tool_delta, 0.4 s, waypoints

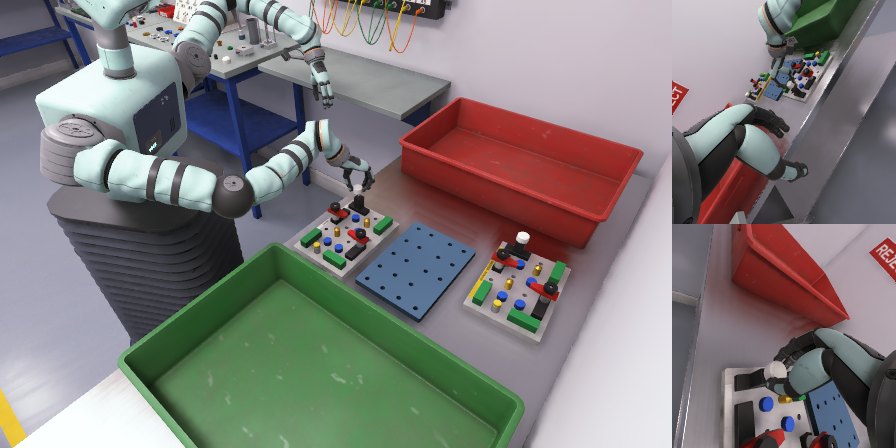R 42 684 908, 1 100 0, 99 -1 11, 21, tips 13 21 104, 20 55 105, 5 55 105. L -60 566 1198, 0 100 0, -51 0 86, 50, tips 13 -8 104, 20 -70 105, 5 -71 105. Base. Camera 783, -2 67 74, 100 3 0

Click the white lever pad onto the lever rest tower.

R497505503500500500485t502514497i499491498m500495498 L500500500500500500501t500500500i500500500m500500500
